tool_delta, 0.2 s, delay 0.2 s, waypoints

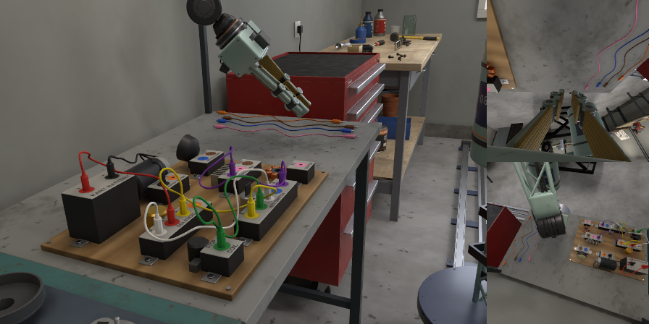R 133 272 1152, 67 74 0, 27 -25 93, 22. Base. Camera 397, -2 34 94, 100 5 0

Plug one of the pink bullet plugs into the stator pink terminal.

R507587573520473489500 B500500500
